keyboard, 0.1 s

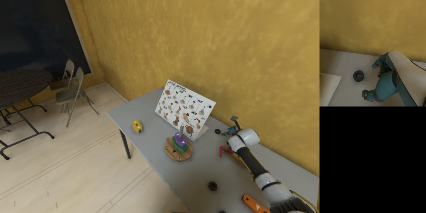R 442 639 535, -33 82 47, 82 0 57, 41, tips 15 8 124, 15 85 126, 6 43 74, -10 40 66, -21 39 60. Base. Camera 721, 0 63 78, 100 0 0

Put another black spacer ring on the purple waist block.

> x1 B 12 1 -0.8
